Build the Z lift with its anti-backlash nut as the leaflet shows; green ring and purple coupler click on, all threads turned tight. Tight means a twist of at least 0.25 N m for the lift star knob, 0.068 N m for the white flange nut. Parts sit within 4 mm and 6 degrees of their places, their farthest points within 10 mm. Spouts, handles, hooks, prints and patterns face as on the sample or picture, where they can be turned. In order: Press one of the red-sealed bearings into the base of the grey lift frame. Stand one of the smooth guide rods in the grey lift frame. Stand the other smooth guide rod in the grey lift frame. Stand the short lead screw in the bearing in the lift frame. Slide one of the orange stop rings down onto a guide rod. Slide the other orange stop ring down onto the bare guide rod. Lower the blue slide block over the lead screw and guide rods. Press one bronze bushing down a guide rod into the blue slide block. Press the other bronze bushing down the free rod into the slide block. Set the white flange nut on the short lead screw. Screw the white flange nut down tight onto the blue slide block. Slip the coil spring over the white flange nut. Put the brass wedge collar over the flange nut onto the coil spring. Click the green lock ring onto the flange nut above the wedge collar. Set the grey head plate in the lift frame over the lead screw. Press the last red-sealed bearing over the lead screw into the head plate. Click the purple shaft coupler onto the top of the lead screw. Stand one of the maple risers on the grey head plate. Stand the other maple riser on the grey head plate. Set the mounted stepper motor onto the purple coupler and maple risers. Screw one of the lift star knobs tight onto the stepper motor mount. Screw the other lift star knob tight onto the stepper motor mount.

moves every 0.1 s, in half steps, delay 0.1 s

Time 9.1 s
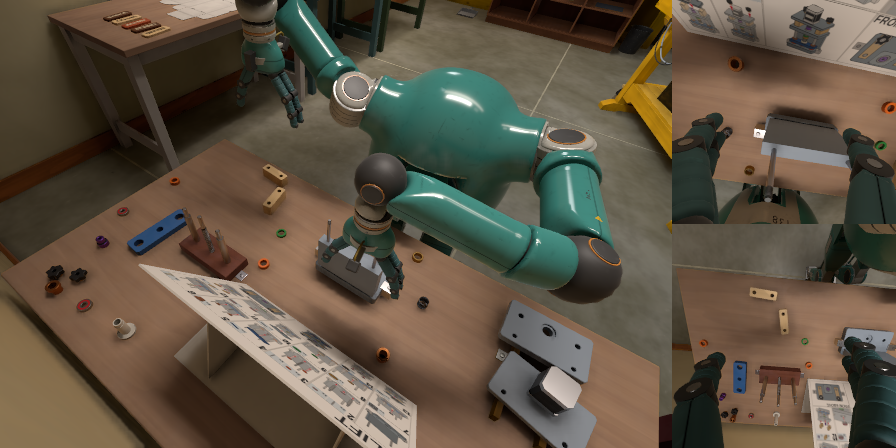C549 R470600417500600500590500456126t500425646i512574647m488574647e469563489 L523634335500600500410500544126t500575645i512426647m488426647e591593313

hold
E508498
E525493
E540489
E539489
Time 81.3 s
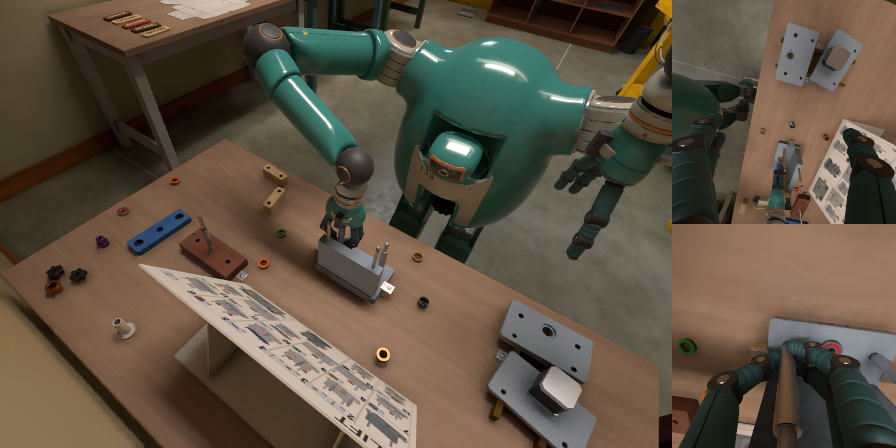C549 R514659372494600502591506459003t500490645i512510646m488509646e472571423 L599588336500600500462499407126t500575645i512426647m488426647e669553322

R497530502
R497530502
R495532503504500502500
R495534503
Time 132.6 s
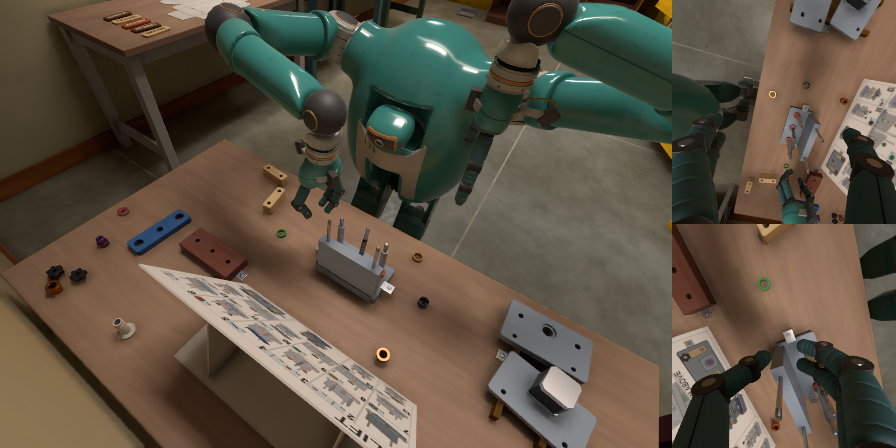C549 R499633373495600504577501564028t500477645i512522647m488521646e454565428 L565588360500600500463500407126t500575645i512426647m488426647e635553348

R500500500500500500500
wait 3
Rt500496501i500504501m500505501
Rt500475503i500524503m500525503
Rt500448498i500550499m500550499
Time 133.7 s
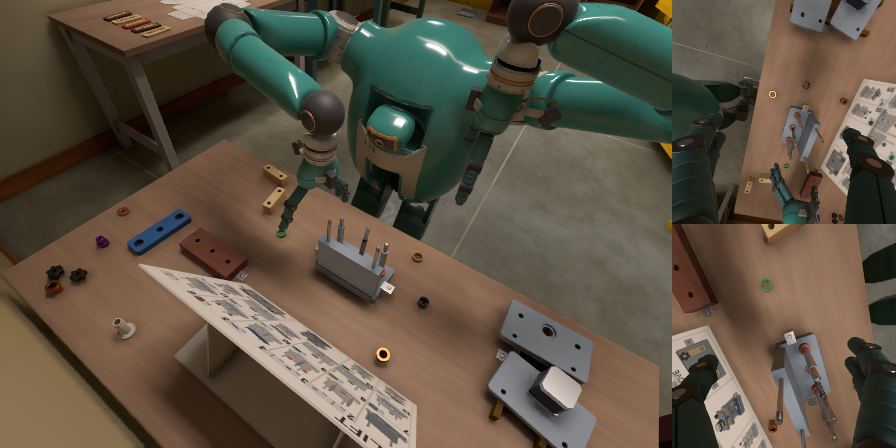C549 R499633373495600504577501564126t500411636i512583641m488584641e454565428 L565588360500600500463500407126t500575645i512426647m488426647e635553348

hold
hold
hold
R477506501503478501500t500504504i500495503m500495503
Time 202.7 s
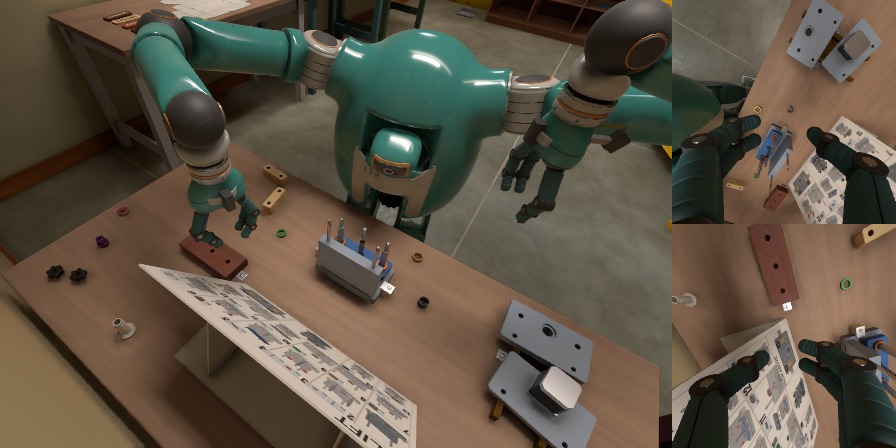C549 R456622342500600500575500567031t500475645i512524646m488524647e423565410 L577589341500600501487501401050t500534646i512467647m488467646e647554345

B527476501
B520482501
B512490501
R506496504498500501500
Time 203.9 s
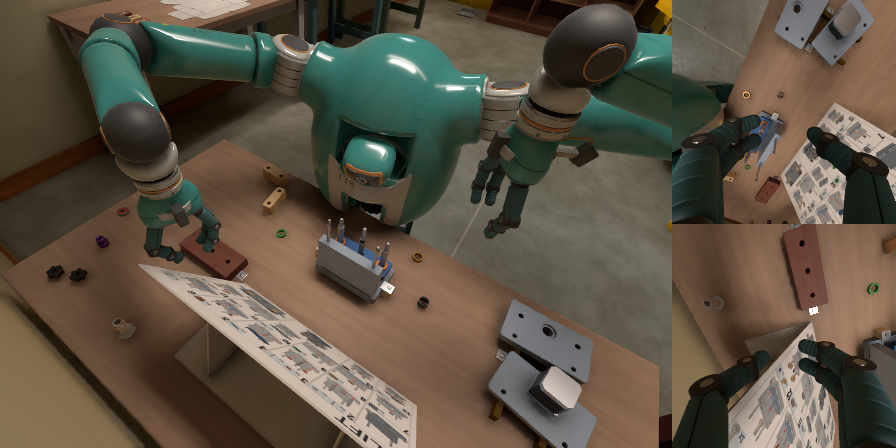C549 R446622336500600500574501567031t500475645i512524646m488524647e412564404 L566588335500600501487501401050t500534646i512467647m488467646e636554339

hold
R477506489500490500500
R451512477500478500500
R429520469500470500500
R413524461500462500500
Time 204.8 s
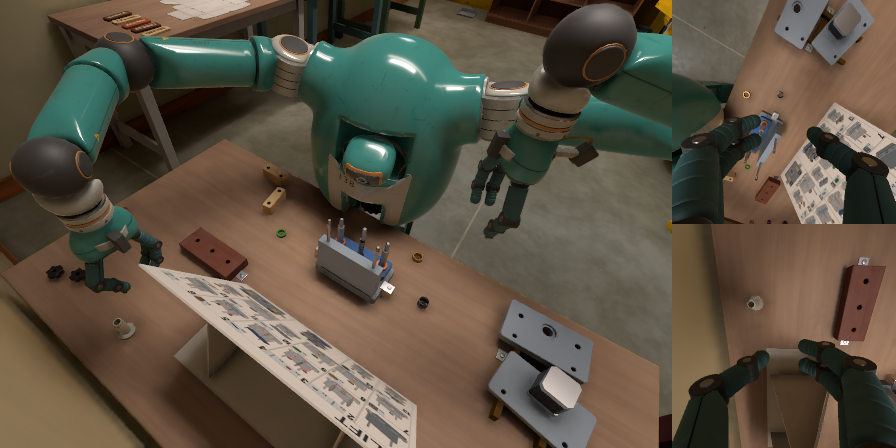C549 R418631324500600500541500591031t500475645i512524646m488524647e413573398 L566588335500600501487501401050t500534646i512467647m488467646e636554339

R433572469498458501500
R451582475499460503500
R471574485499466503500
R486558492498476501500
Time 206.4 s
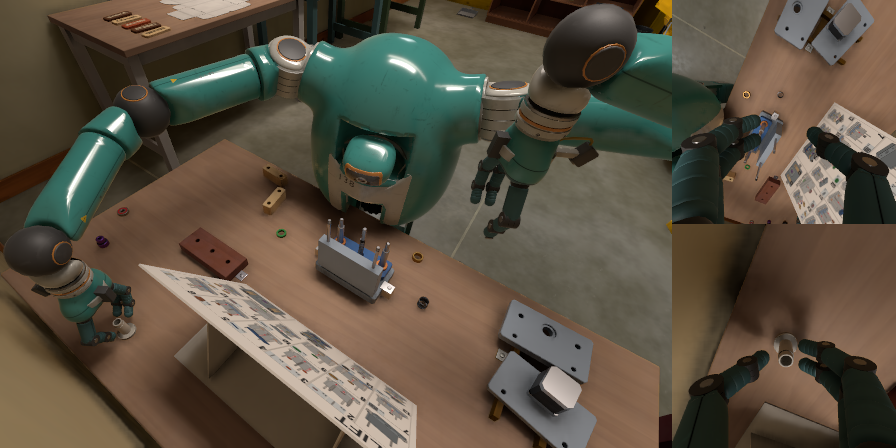C549 R404662319500600500504500600031t500475645i512524646m488524647e417590392 L566589335500600501487501401050t500534646i512467647m488467646e636554339

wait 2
Rt500504500i500496500m500496500
Rm500495500
Rt500505500i500496500m500495500
Rt500504500i500496500m500495500
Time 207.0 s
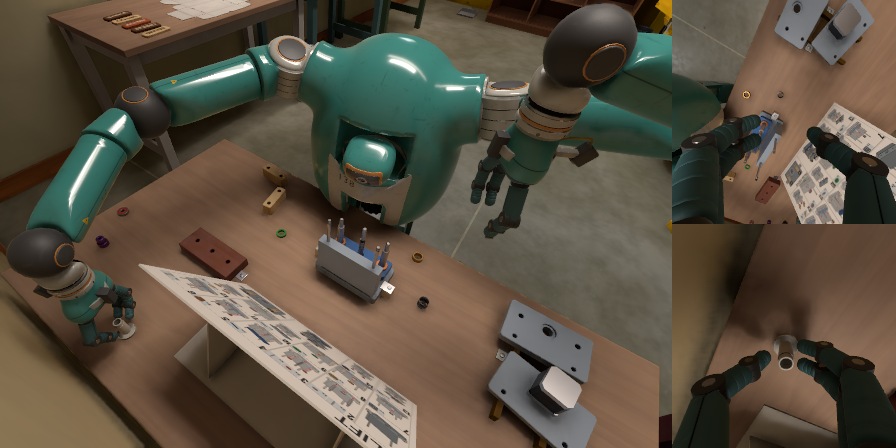C549 R404663319500600500504500600026t500478645i512521646m488521647e417590392 L566588335500600501487501401050t500534646i512467647m488467646e636554339

Rt500504500i500496500m500495500
Rt500504500i500496500m500495500
Rt500504500i500496500m500495500
Rt500504500i500496500m500495500
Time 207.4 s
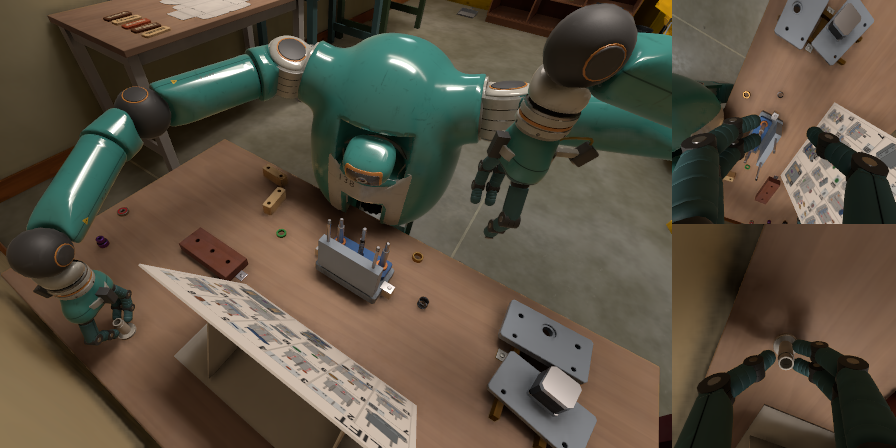C549 R404663319500600500504500600015t500483645i512516646m488515647e417590392 L566588335500600501487501401050t500534646i512467647m488467646e636554339

Rt500504500i500496500m500495500
Rt500499500i500496500m500500499
Ri500496500m500500499
Ri500496500
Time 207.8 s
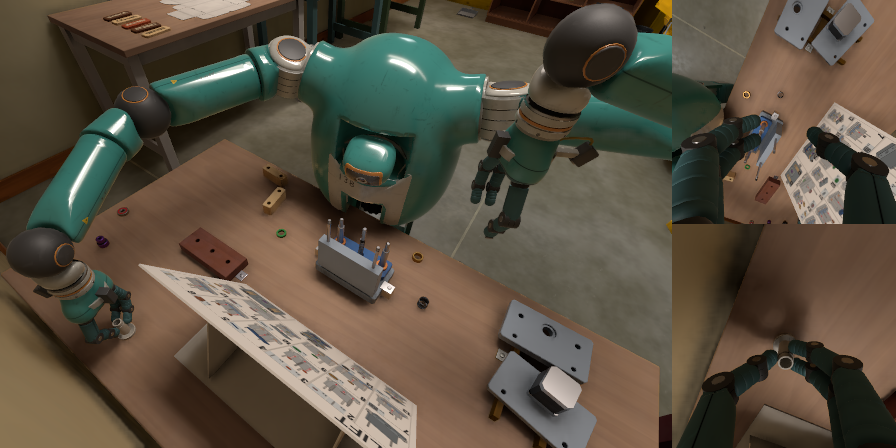C549 R404663319500600500504500600011t500484646i512512646m488513647e417590392 L566588335500600501487501401050t500534646i512467647m488467646e636554339

Ri500495500
Ri500495500
Rt500504498i500499499m500498499
Rt500507498i500499499m500496499
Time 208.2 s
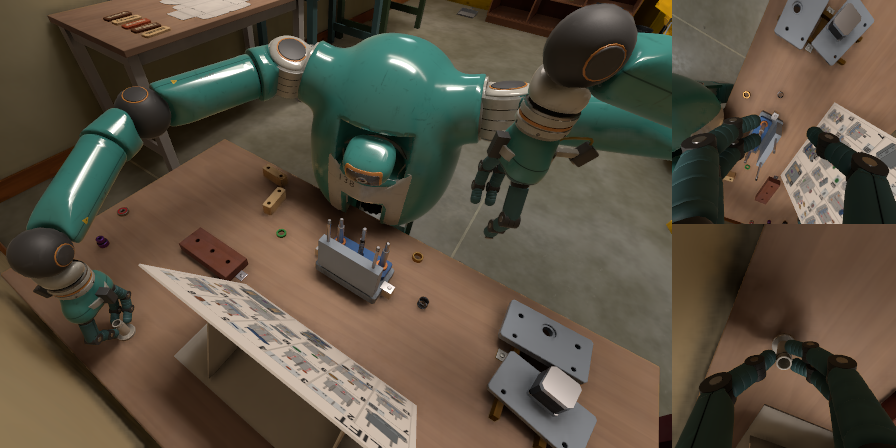C549 R404663319500600500504500600011t500483646i512508647m488513646e417590392 L566588335500600501487501401050t500534646i512467647m488467646e636554339

Rt500506498m500497499
Ri500497498m500497499
Rt500505499i500495498m500495499
Rt500506498m500494498
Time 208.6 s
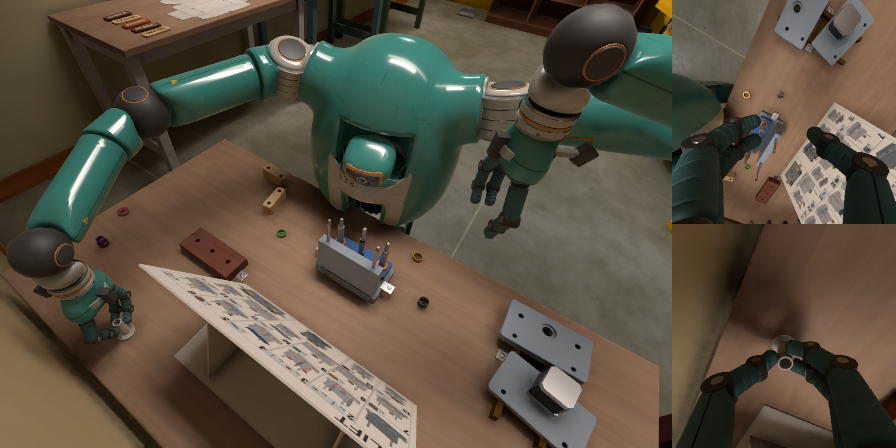C549 R404663319500600500504500600009t500485645i512509646m488513646e417590392 L566588335500600501487501401050t500534646i512467647m488467646e636554339

Ri500495498
Rt500507497i500495498
hold
R501498502500498500500
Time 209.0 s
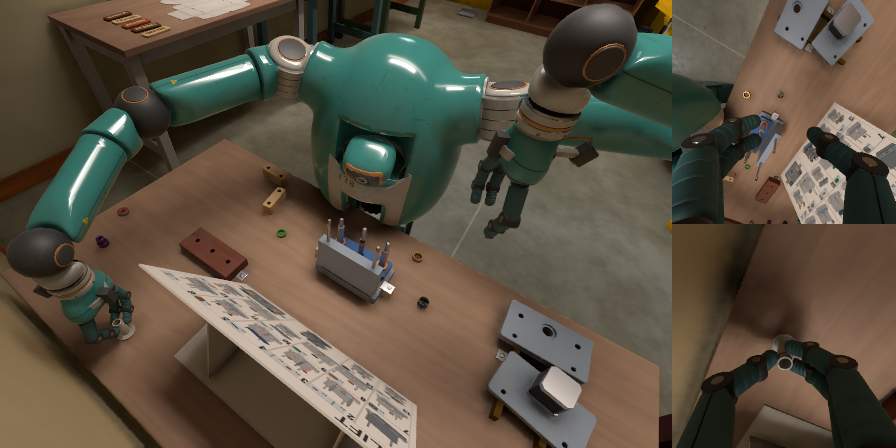C549 R404663319500600500504500600008t500485645i512509646m488512646e417590392 L566588335500600501487501401050t500534646i512467647m488467646e636554339

R501486502500494500500
R500470500500488500500
R502452499500470500500
R503442501500454500500
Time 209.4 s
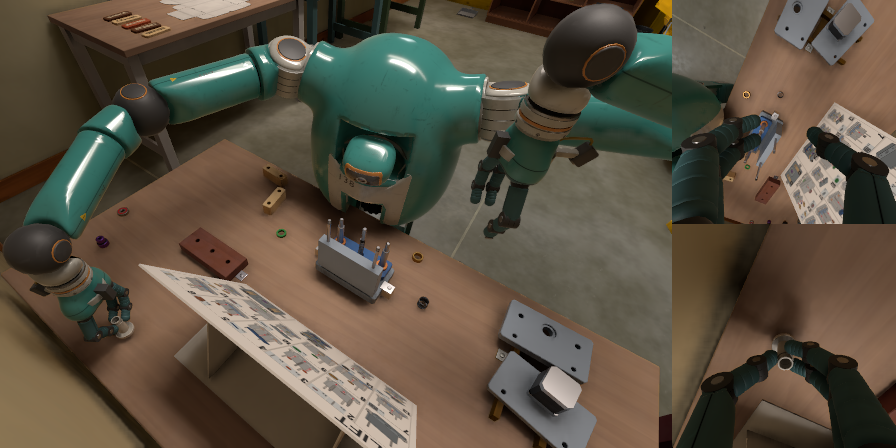C549 R404658319500600500496500600008t500486645i512509646m488512646e416587393 L566588335500600501487501401050t500534646i512467647m488467646e636554339

R503436501498448501500
R505436502500446500500
R508436504501444502500
R511438502500444500500
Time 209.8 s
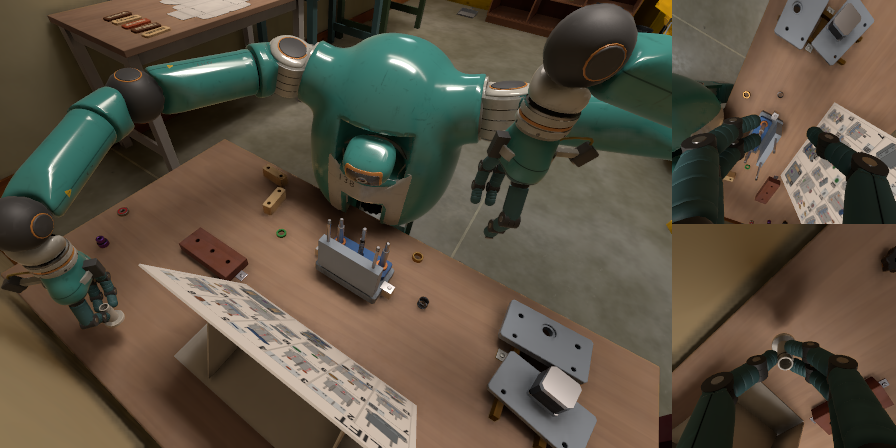C549 R405646320500600500462500592008t500486645i512509646m488512646e415582394 L566588335500600501487501401050t500534646i512467647m488467646e636554339

R512436504500444500500
R515436505500446500500
R519440506500446500500e502466506
R522440507500444500500
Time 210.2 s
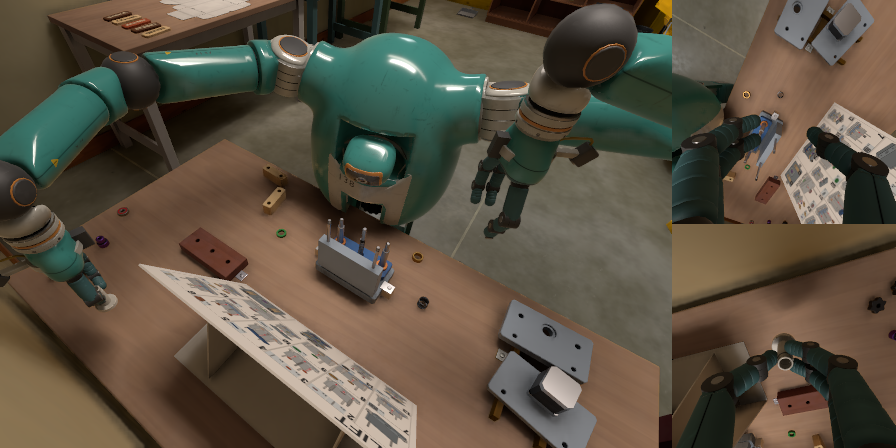C549 R408630320500600500424500565008t500486645i512509646m488512646e415573395 L566588335500600501487501401050t500534646i512467647m488467646e636554339

R526442507500444500500
R531444510500446500500
R538448512500446500500
R543454512500446500500
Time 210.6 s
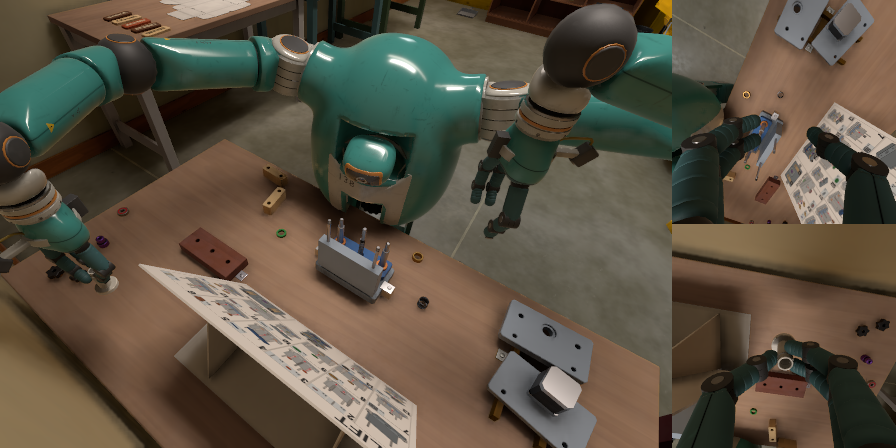C549 R414617322500600500404500528008t500486645i512509646m488512646e415568397 L566589335500600501487501401050t500534646i512467647m488467646e636554339

R547460513500444500500
R550464514500446500500
R550472514500450500500
R545482513502456499500
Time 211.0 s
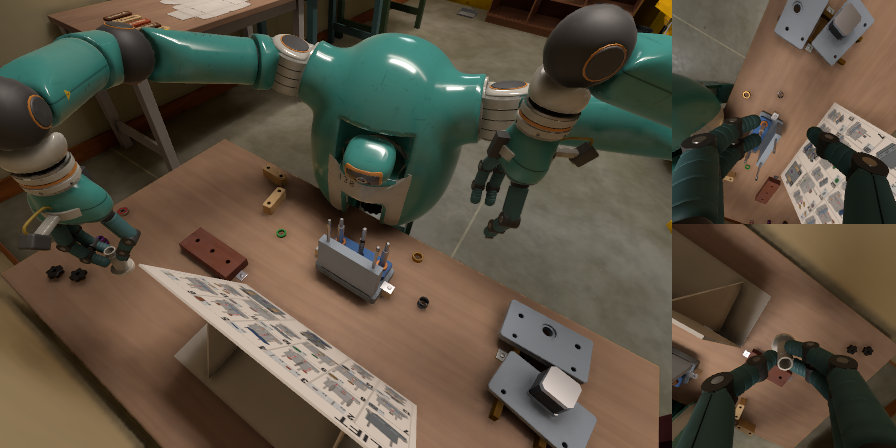C549 R425609325500600499401500486008t500486645i512509646m488512646e415565398 L566589335500600501487501401050t500534646i512467647m488467646e636554339

R526490507502474499500
hold
hold
hold
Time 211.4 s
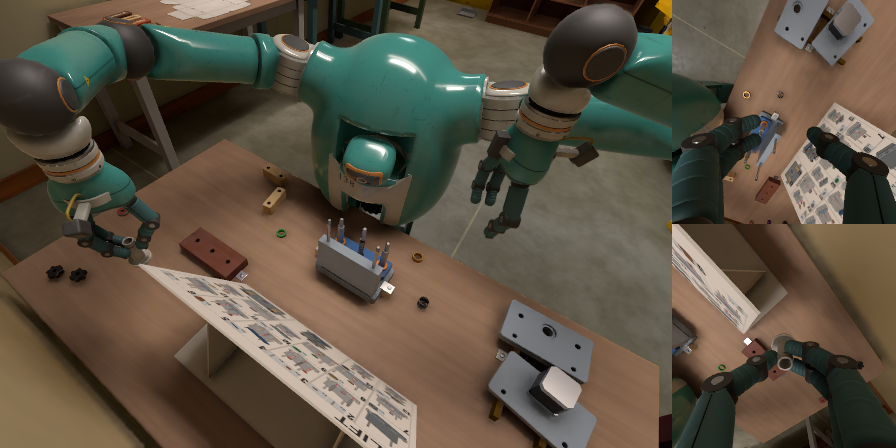C549 R430607326500600500405500470008t500486645i512509646m488512646e416564398 L566589335500600501487501401050t500534646i512467647m488467646e636554339

hold
B499501500
B495504500
Rt500506498m500493497 B487511500
R505498502 B477518500
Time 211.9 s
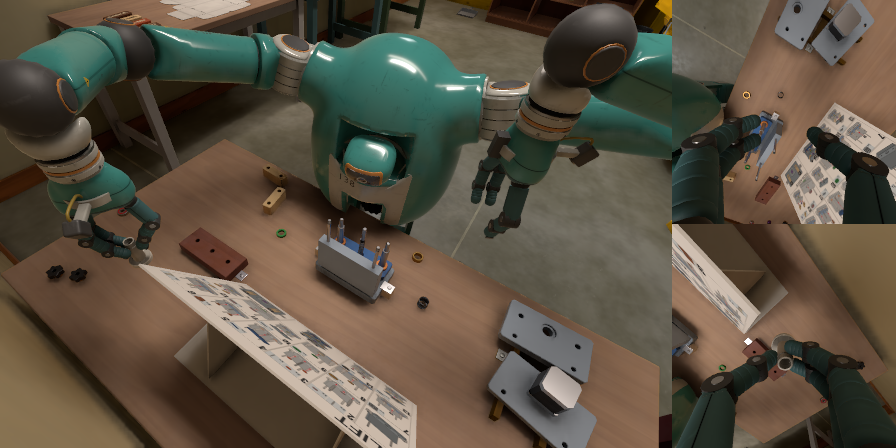C549 R430607326501600500404501471008t500486645i512509646m488512646e417564399 L567589335501600501487501401050t500534646i512467647m488467646e637554340

B469525500
B464529499
R503498501498500501500 B462531499
B463531500
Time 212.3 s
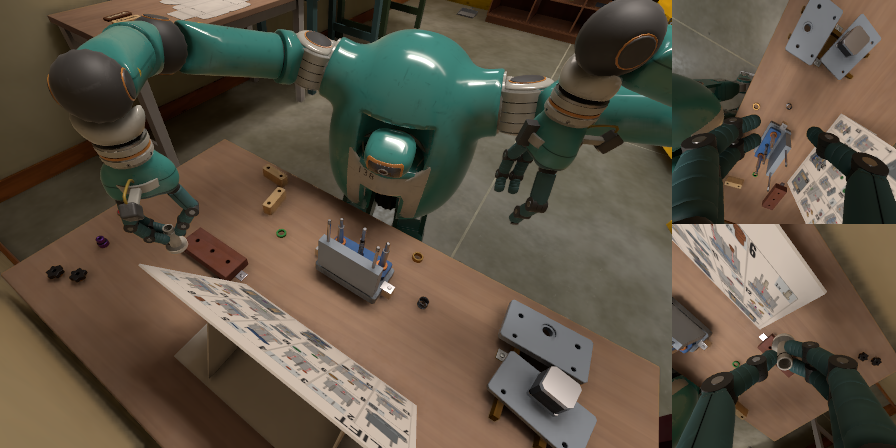C549 R447607337500600500404500471008t500485645i512509646m488512646e435564410 L583588345500600501487501401050t500534646i512467647m488467646e655554351

B465529500
B470524499
B478518499
B487510500
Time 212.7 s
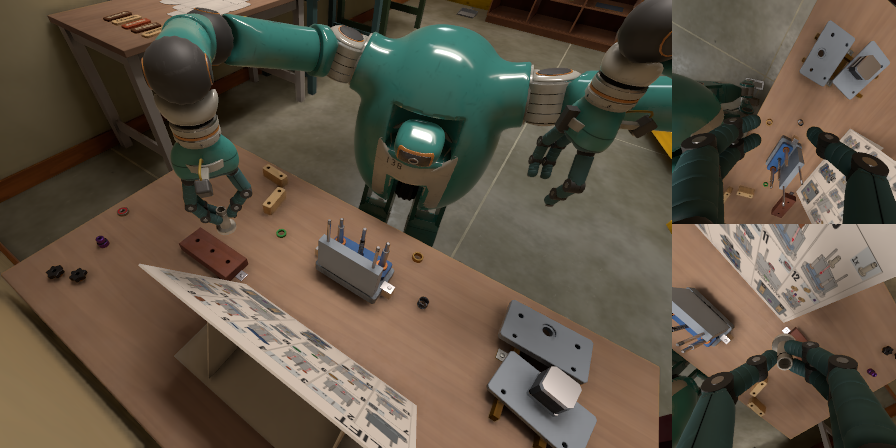C549 R464606347500600499404500471008t500485645i512509646m488512646e450564419 L600588355500600500487500401050t500534646i512467647m488467646e670554360

hold
hold
hold
hold
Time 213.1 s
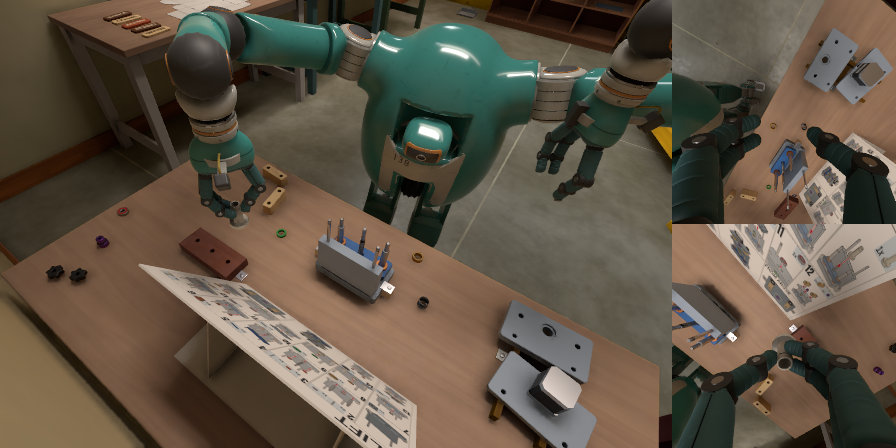C549 R465607347500600500404500471008t500485645i512509646m488512646e451564420 L601589356500600501487501401050t500534646i512467647m488467646e671554360

hold
hold
hold
R519498506500482500500
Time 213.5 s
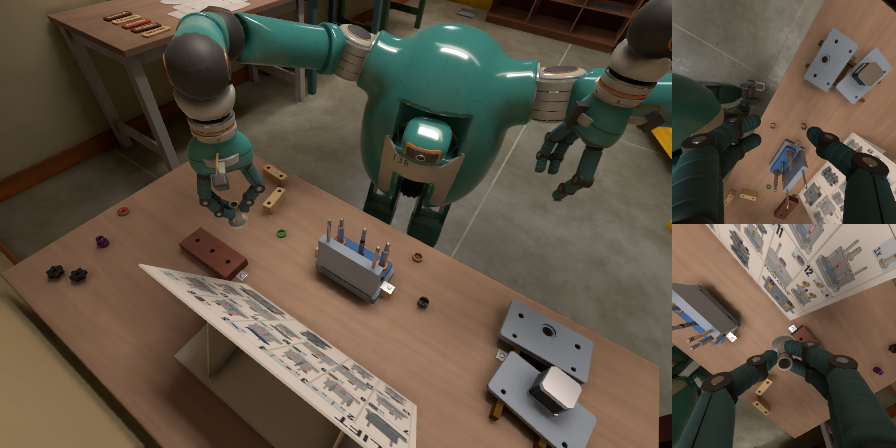C549 R465607348500600499404500471008t500485645i512509646m488512646e451564420 L601588356500600501487501401050t500534646i512467647m488467646e671554360

R543492512500462500500
R557492515500452500500
R559498516500448500500
R559504516501446502500
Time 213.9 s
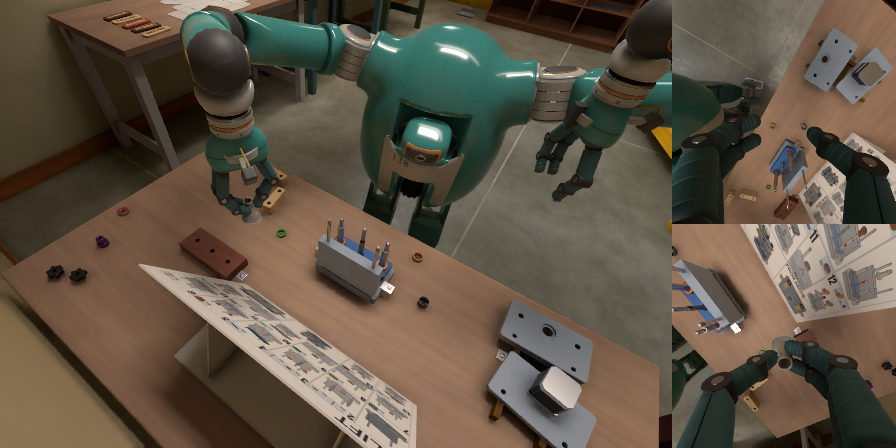C549 R474606350500600499416500445008t500485645i512509646m488512646e451564420 L601588356500600501487501401050t500534646i512467647m488467646e671554360

R559506516501446502500
R561508516500448500500
R559510516502448499500
R559510515502446499500
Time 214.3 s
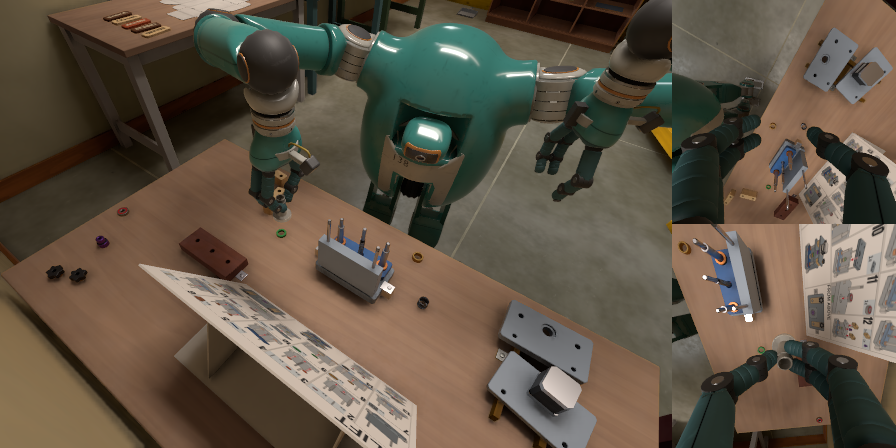C549 R488607354500600499445499416008t500485645i512509646m488512646e452565417 L601588356500600501487501401050t500534646i512467647m488467646e671554360

R559510515500448500500
R559510516500448500500e512498485
R559510516502448499500
R559508516502448499500
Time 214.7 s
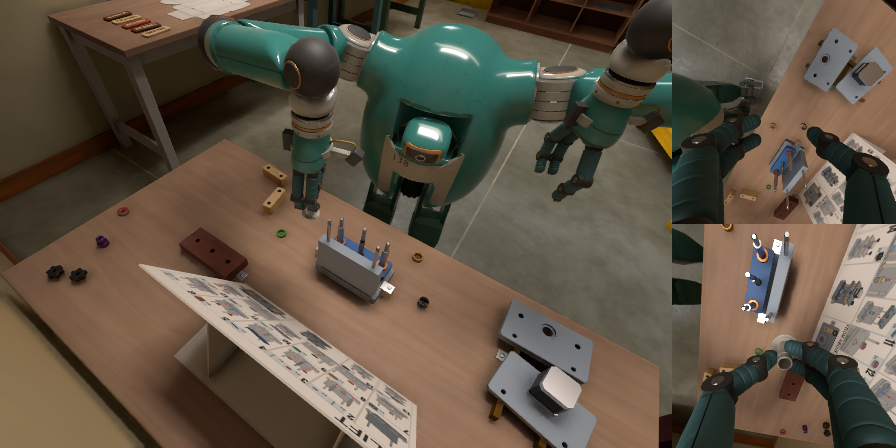C549 R501609357500600500483500401008t500485645i512509646m488512646e455565414 L601588356500600501487501401050t500534646i512467647m488467646e671554360

R559510515500446500500
R559510515500446500500
R559510515500448500500
R559512516502448499500
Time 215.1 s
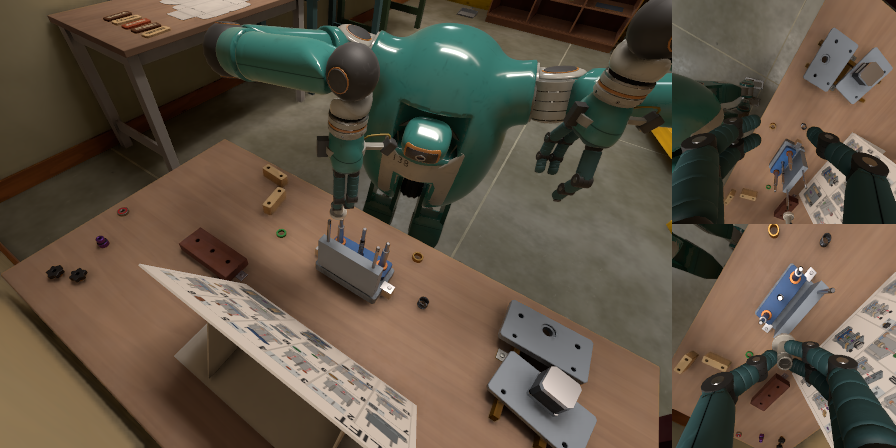C549 R514611361500600500524500403008t500485645i512509646m488512646e459567408 L601589356500600501487501401050t500534646i512467647m488467646e671554360

R556518513502448499500
R542528510500452500500
R528534507499460498500e510514488
R514522503499476498500e504506494
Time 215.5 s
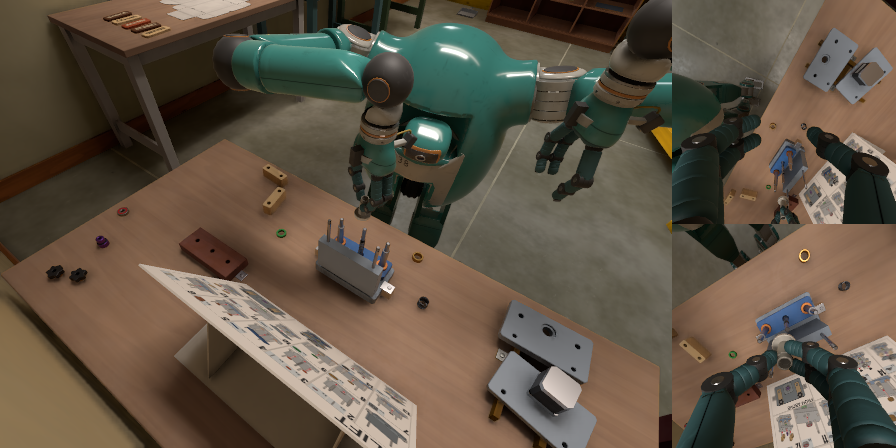C549 R525616363500600500559500419008t500485645i512509646m488512646e463570403 L601589356500600501487501401050t500534646i512467647m488467646e671554360

Re501502497
hold
hold
hold
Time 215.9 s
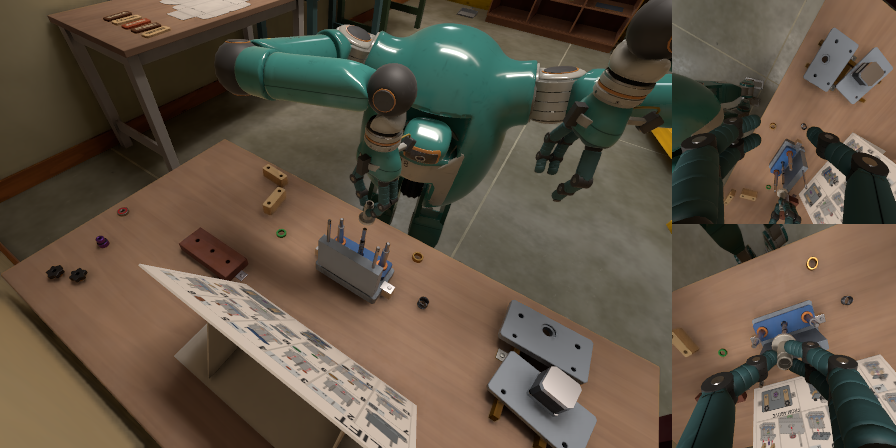C549 R526618364500600500564500423008t500485645i512509646m488512646e463571403 L601589356500600501487501401050t500534646i512467647m488467646e671554360

hold
hold
hold
R498500501
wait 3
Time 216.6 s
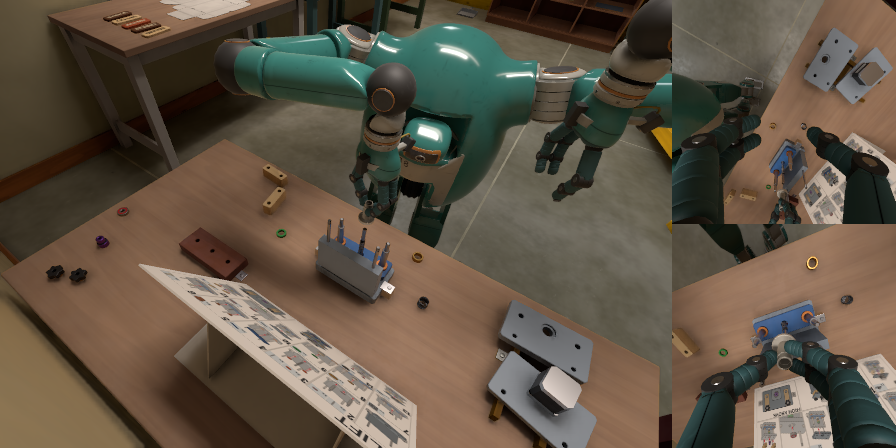C549 R526618364500600500564500423008t500485645i512509646m488512646e463571403 L601588356500600501487501401050t500534646i512467647m488467646e671554360

R499518498501500502500
R500536496
R503544497
R502544499
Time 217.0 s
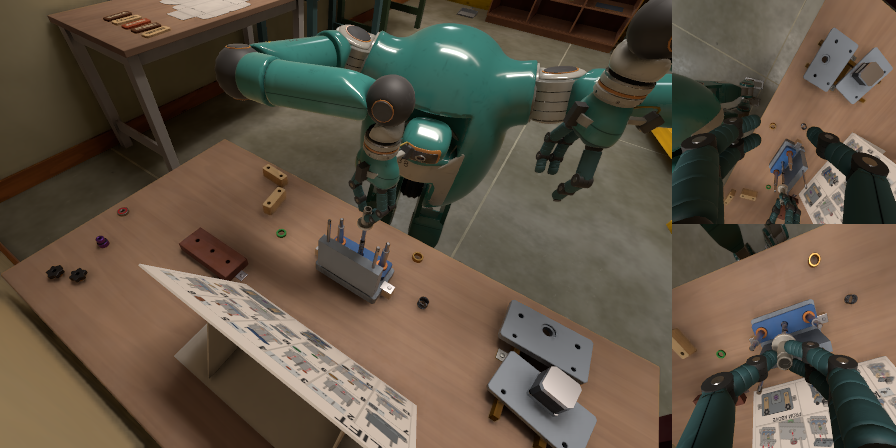C549 R526624363500600500564500423008t500485645i512509646m488512646e463574402 L601589356500600501487501401050t500534646i512467647m488467646e671554360

R501542502
R501536504
R501520502
hold
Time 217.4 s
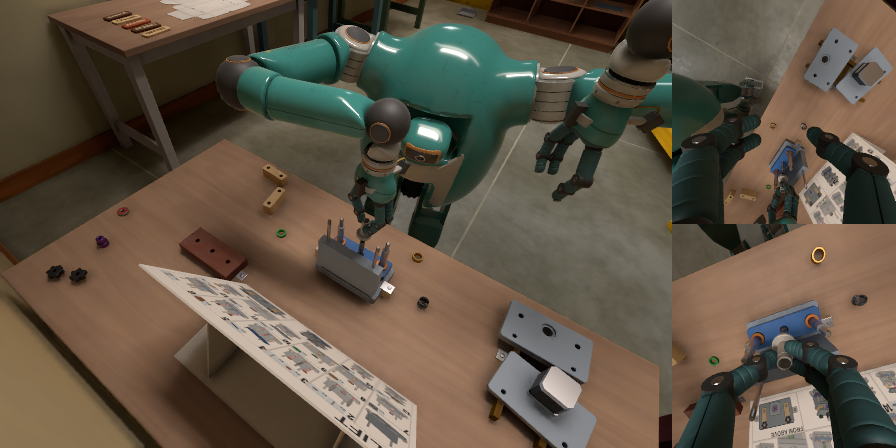C549 R527632364500600500564500423008t500485645i512509646m488512646e463578402 L601588356500600501487501401050t500534646i512467647m488467646e671554360

hold
R500500500
hold
R500504500
R500508500
R500510500
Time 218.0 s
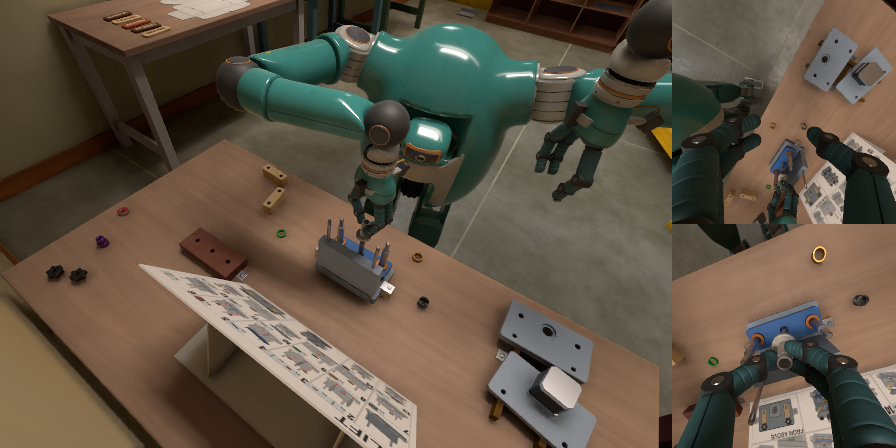C549 R527632364500600500564500423008t500485645i512509646m488512646e463579402 L601588356500600501487501401050t500534646i512467647m488467646e671554360

R500510500
R500510500
R500510500
R500510500
